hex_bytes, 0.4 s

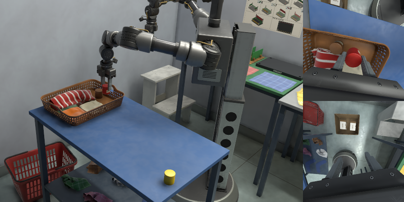R 39 735 2293, 0 100 0, 39 0 92, 68. L -201 853 1763, 1 100 0, 74 -1 -67, 44. Base. Camera 947, 3 47 88, 100 -7 0

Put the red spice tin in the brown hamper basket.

80080080080080080062E7F580D956800800800A73800800800
